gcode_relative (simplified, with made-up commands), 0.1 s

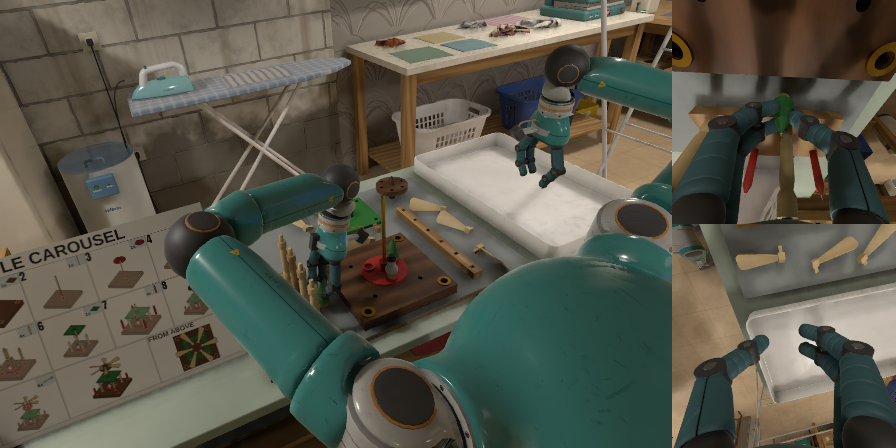R 355 -405 202, 12 -8 -99, 95 -29 14, 32, tips 0 -25 145, 12 24 146, -12 24 147. L 495 63 58, 4 24 -97, -98 18 1, 8, tips 0 13 145, 12 -13 147, -12 -10 146. Base. Camera -108 403 671, 70 -45 -55, -58 -81 -8

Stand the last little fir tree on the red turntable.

T1 G91 G1 X0.0 Y0.0 Z0.0 A0.0 B0.0 C0.0 S32.7
T2 G91 G1 X0.0 Y0.0 Z0.0 A0.0 B0.0 C0.0 S0.0
